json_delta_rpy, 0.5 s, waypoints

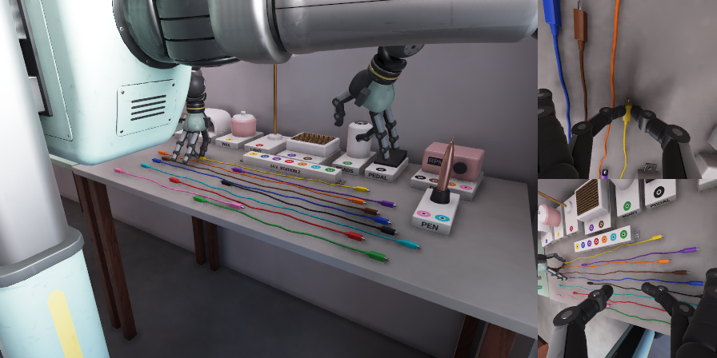R 483 -271 984, 31 45 -84, 1 -88 -47, 40, tips 0 -30 145, 23 103 129, 0 28 147, -23 103 129. L 558 286 801, -1 0 -100, 100 8 -1, 5, tips 0 13 143, 23 -100 131, 0 -9 144, -23 -99 132. Base. Camera -255 -529 1180, 77 50 -39, 54 -84 -1

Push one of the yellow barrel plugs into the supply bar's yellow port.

{"right": {"position": {"x": 0.1, "y": 0.1, "z": 0.0}, "thumb": {"thumb_x": 0.0, "thumb_y": -0.5, "thumb_z": 0.0}, "index": {"index_x": 0.0, "index_y": 0.9, "index_z": -0.1}, "middle": {"middle_x": 0.0, "middle_y": -0.5, "middle_z": -0.6}, "ring": {"ring_x": 0.0, "ring_y": 0.9, "ring_z": -0.1}}, "left": {"position": {"x": 1.7, "y": 0.7, "z": -4.9}, "grip": 0.11, "thumb": {"thumb_x": 0.0, "thumb_y": 2.2, "thumb_z": 2.0}, "index": {"index_x": 0.0, "index_y": -2.3, "index_z": -2.4}, "middle": {"middle_x": 0.0, "middle_y": -4.5, "middle_z": 2.9}, "ring": {"ring_x": 0.0, "ring_y": -4.1, "ring_z": -3.4}}, "base": {"forward": -0.2, "left": 0.2, "turn_left": 0.0}}
